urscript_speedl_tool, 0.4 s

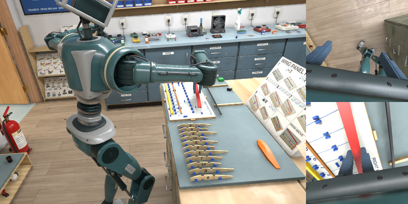R 220 566 1100, 0 100 0, 99 0 -10, 19. L -365 444 1455, -1 100 1, 91 1 -40, 110. Base. Camera 637, -3 49 87, 100 6 0

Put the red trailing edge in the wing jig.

speedl(in_tool([0.004, -0.006, 0.025, 0.00, 0.00, 0.00]), a=5) # right
rq_move(255) # right
speedl(in_tool([0.000, 0.000, 0.000, 0.00, 0.00, 0.00]), a=5) # left
rq_move(0) # left
set_base([0.000, 0.000, 0.000])
